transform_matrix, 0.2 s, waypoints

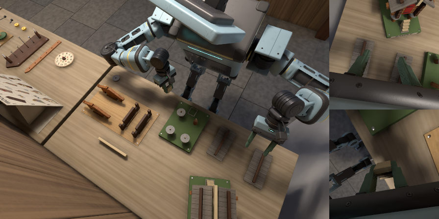R 315 -117 79, 5 21 -98, 95 -30 -1, 30. L 462 361 206, 55 0 -84, 0 -100 0, 60. Base. Camera 798 188 969, -37 -26 -89, -49 87 -5
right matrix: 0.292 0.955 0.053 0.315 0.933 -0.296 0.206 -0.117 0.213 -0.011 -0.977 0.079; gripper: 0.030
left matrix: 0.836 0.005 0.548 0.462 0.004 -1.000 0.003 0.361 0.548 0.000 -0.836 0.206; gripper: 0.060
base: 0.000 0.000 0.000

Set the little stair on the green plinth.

right matrix: 0.561 0.820 0.113 0.317 0.800 -0.572 0.178 -0.078 0.211 -0.010 -0.977 0.079; gripper: 0.020
left matrix: 0.836 -0.004 0.549 0.462 -0.001 -1.000 -0.004 0.361 0.549 0.003 -0.836 0.206
